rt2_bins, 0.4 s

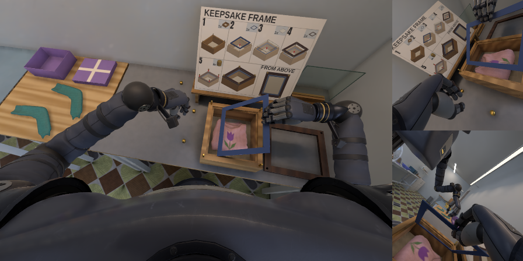R 360 -242 989, 10 70 -71, 0 71 70, 0, tips 16 41 124, 21 54 125, 4 53 124, -12 51 121, -28 51 109. L 407 57 953, 0 0 -100, -71 71 0, 12, tips 15 -33 125, 21 -60 126, 4 -60 125, -13 -61 121, -27 -63 109. Base. Head 0 66. Camera 110 0 1467, 41 0 -91, 0 -100 0

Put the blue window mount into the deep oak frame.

0 125 110 104 143 126 129 255 128 128 128 128 128 128 128 128 128 128 128 128 128 128 128 128 128 128 128 128 128 224 128 128 128 128 128 128 128 128 128 128 128 128 128 128 128 128 128 128 128 128
